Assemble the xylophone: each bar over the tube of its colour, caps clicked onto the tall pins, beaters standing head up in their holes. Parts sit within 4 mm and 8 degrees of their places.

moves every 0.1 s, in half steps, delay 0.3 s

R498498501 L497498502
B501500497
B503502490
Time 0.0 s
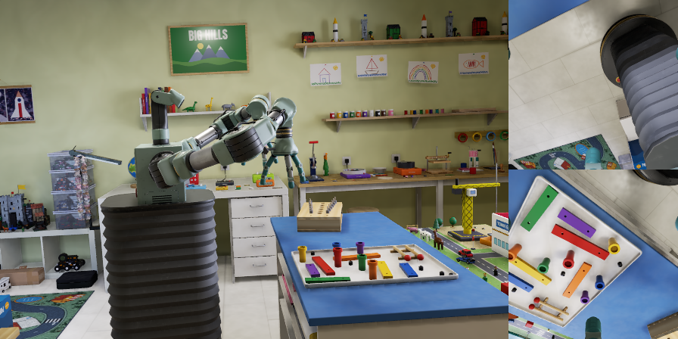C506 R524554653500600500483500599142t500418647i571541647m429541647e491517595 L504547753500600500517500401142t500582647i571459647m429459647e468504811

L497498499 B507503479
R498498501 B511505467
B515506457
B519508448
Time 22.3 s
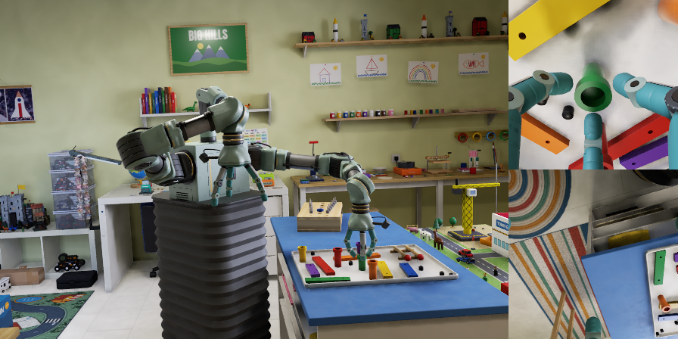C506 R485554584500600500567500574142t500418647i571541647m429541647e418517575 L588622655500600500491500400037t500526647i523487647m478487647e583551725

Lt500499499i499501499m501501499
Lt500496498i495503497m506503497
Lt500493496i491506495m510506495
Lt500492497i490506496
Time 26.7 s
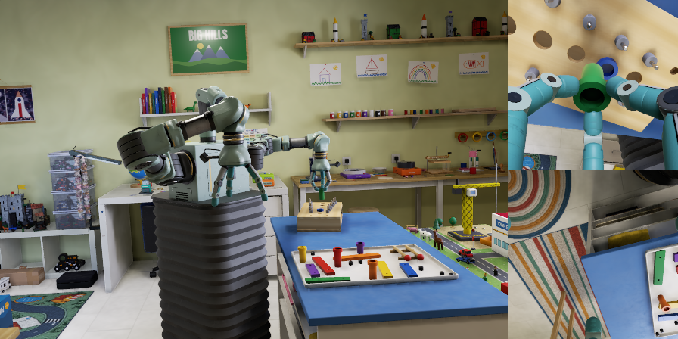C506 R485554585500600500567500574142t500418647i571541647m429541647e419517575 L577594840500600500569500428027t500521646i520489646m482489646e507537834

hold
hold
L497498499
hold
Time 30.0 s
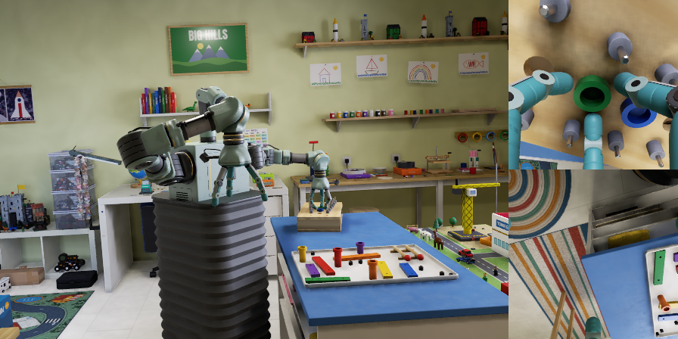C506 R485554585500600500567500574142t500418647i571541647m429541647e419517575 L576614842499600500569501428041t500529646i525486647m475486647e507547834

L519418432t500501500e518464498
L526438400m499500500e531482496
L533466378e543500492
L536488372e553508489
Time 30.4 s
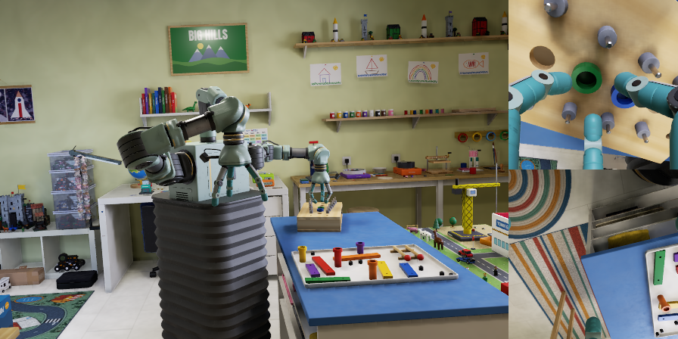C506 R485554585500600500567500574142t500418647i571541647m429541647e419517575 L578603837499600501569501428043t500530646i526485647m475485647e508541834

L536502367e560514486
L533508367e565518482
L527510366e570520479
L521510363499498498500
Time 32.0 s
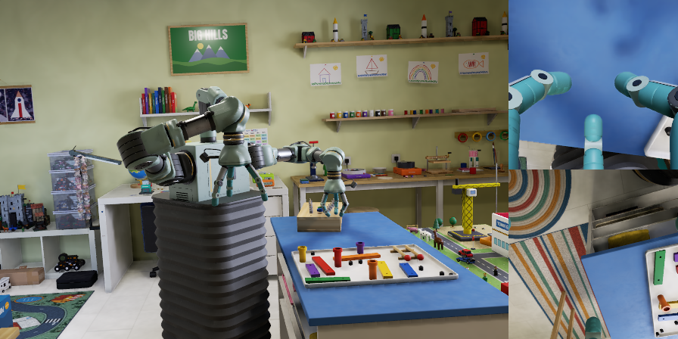C506 R485554585500600500567500574142t500418647i571541647m429541647e419517575 L577606746500600501570501428044t500530646i526485647m474485647e552543814

L423506383
L423506383e590480369
L425506382e587482354
L423506383e579488342
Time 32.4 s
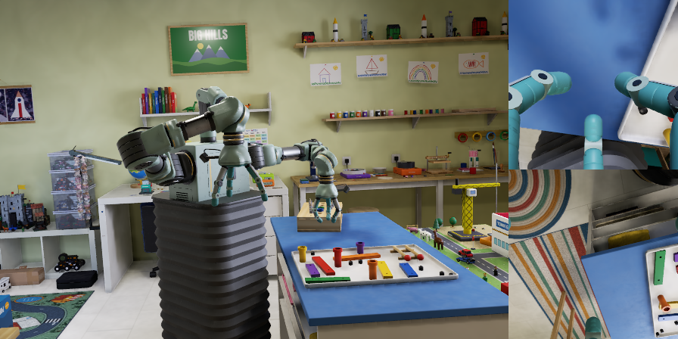C506 R485554585500600500567500574142t500418647i571541647m429541647e419517575 L566607729500600501570501428044t500530646i526485647m474485647e566540799

L423506383e568494333
L423506383
L424508385
L425510386
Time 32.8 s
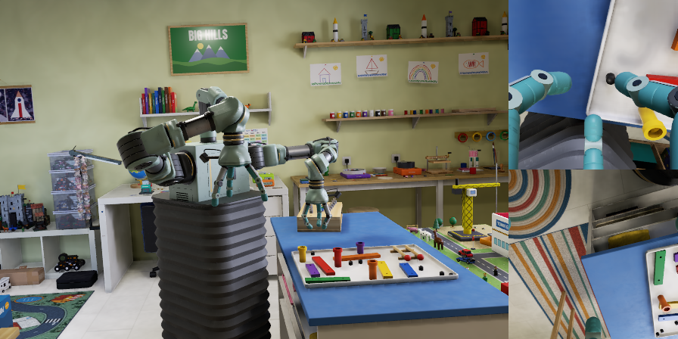C506 R485554584500600500567500574142t500418647i571541647m429541647e419517575 L554608709500600501570501429044t500530646i526485647m474485647e580538773

L437516403
L452524429
L471526461
L487516485
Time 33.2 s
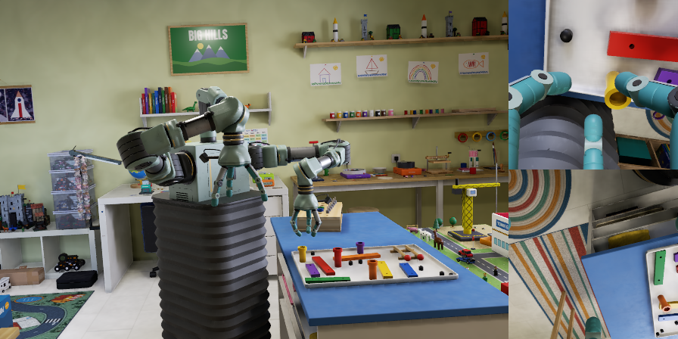C506 R485554584500600500567500574142t500418647i571541647m429541647e419517575 L542610690500600501570500429044t500530646i526485647m474485647e585540744

hold
hold
hold
hold
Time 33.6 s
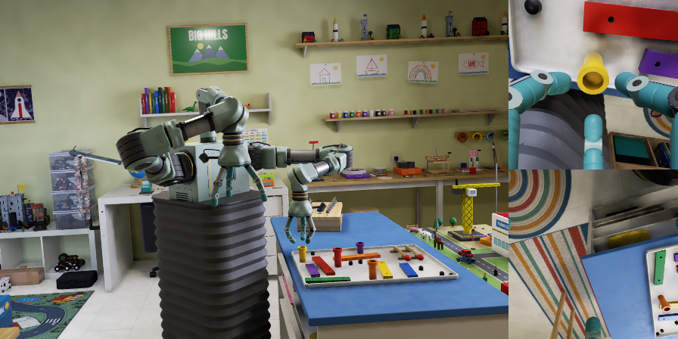C506 R485554584500600500567500574142t500418647i571541647m429541647e419517575 L538614685500600500570501429044t500530646i526485647m474485647e585543736

hold
hold
hold
L499498503
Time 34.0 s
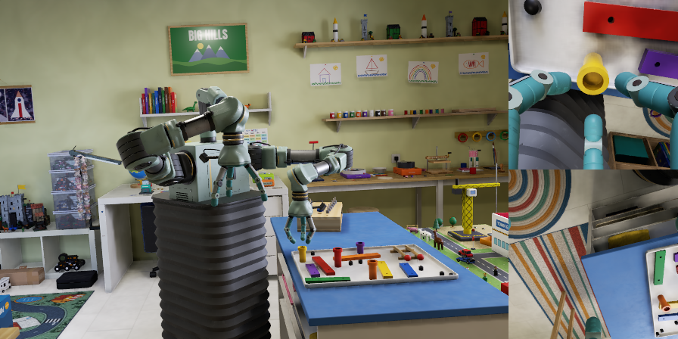C506 R485554584500600500567500574142t500418647i571541647m429541647e419517575 L538614685500600500570500429044t500530646i526485647m474485647e585543736

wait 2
L499514503
L499528503
L499538503
L497534502
L498520501
hold
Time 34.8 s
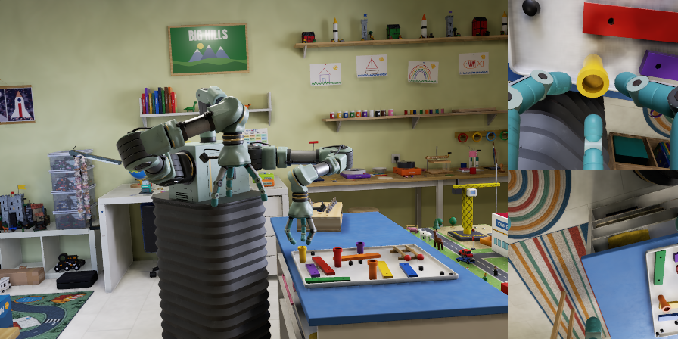C506 R485554584500600500567500574142t500418647i571541647m429541647e419517575 L538617685500600500570500429044t500530646i526485647m474485647e585546736

hold
Lt500496500i497502500m504502500
Lt500495500i496503500
Li496503500m504502500
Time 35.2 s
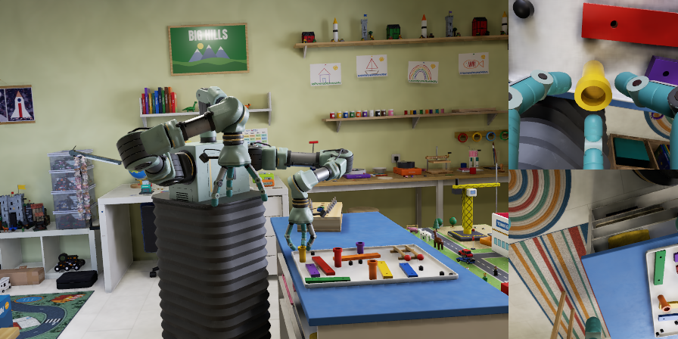C506 R485554584500600500567500574142t500418647i571541647m429541647e419517575 L538620685500600500570500429044t500530646i526485647m474485647e584548736

Lt500495500i496503500m504502500
Lt500495500i496502500m504502500
Lt500495500i496502500m504503500
Lt500500501i499500500m504503500
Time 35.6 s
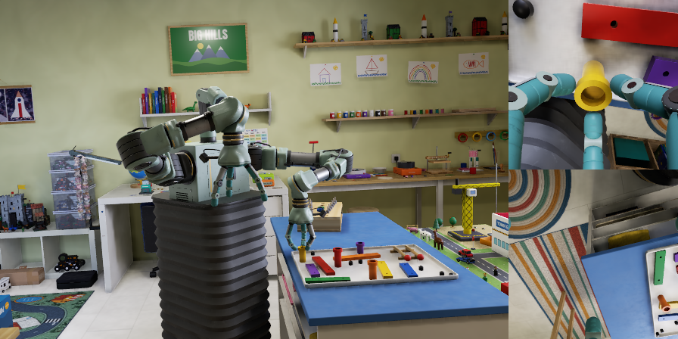C506 R485554584500600500567500574142t500418647i571541647m429541647e419517575 L538620685500600500570500429033t500524646i521488647m479488647e584548736

Lt500498499i497502499m502501499
Lt500495498i493504497m506503497
Lt500492497i491506496m508504496
Lt500494498i493505497m507503497
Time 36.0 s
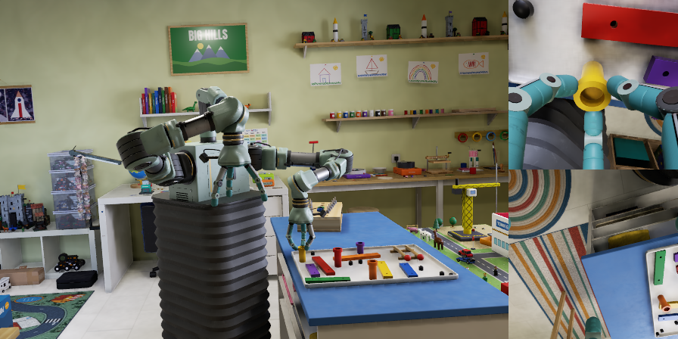C506 R485554584500600500567500574142t500418647i571541647m429541647e419517575 L538620685500600500570500429030t500523647i520488647m480489647e584548736

hold
hold
L501478504i492504497
L503458512
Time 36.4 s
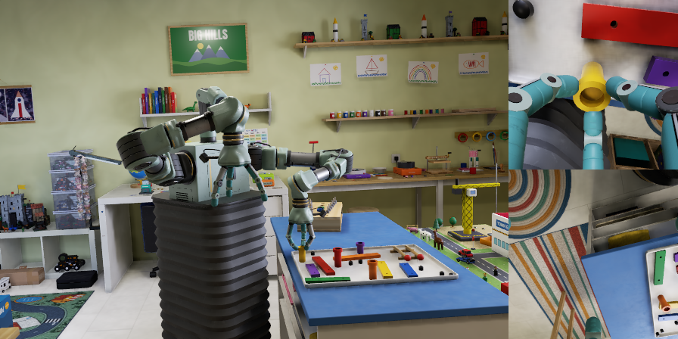C506 R485554584500600500567500574142t500418647i571541647m429541647e419517575 L538620685500600500570500429028t500521647i520489647m481489646e584548736

L522446543499498498500i492505496m506504497
L541450578t500494497
L557460606m507504497
L565470620e475468674
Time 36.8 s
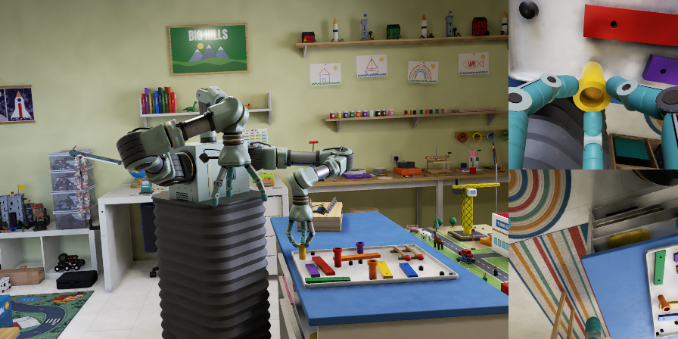C506 R485554584500600500567500574142t500418647i571541647m429541647e419517575 L540614688500600500570500429028t500521647i520489647m481489646e585544739

L567476624e460474679
L567480624i491505497
L567480624500498500500i491506496m508504497
L567480624
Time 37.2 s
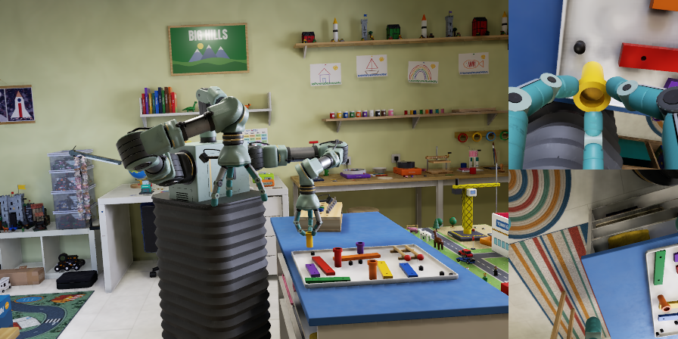C506 R485554585500600500567500574142t500418647i571541647m429541647e419517575 L550610705500600499571500429028t500521646i519489646m481489646e582539767

L567480624
L567480624502498499500t500493497i490506495m509504496
L567480624
L567480624502498499500
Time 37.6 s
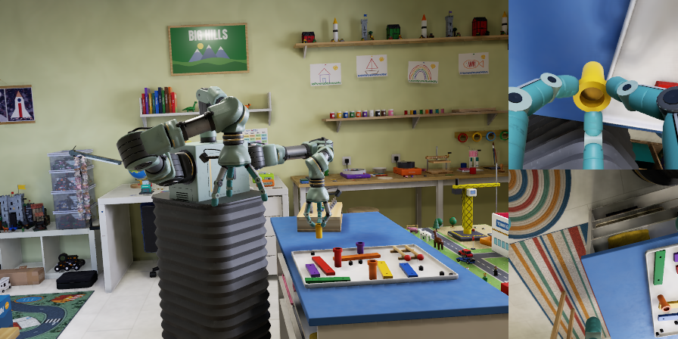C506 R485554585500600500567500574142t500418647i571541647m429541647e419517575 L562607726500600499571499430028t500521646i520489646m481489646e569539796

L567478624i490506496
L564478623502498499500e421520561
L559478627e423522554
L553478628
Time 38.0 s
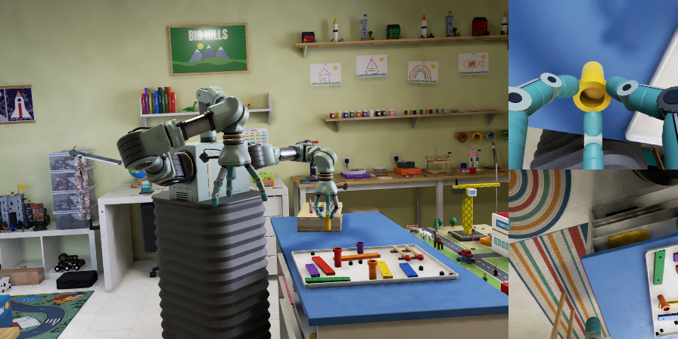C506 R485554585500600500567500574142t500418647i571541647m429541647e419517575 L573604746500600499572500431027t500521646i519489646m482489646e552543814

L547476630
L541476632502498499500
L533474635
L525474637e449488525
